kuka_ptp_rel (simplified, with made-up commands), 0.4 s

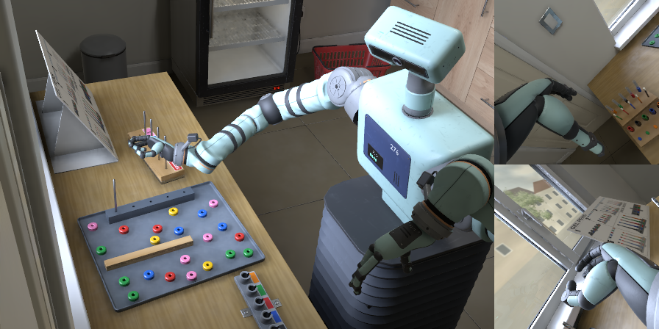R joints 28 52 -29 98 118 65 -6, 632 -377 188, 96 24 13, 25 -97 -1, 11, tips 15 23 90, 14 56 92, 5 37 62. L joints 5 104 45 111 134 -108 66, 405 389 426, 0 0 -100, -100 0 0, 81, tips 13 10 103, 18 -89 104, 3 -90 105. Torso joints 207. Base. Camera 889 870 1137, -34 -71 -62, -92 39 6

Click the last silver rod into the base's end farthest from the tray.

R: PTP_REL {A1 4.32, A2 -9.72, A3 -2.95, A4 -10.02, A5 -8.77, A6 3.29, A7 0.66}
R: GRIP(11.2)
L: PTP_REL {A1 0.02, A2 -0.06, A3 0.10, A4 0.09, A5 0.06, A6 -0.15, A7 0.14}
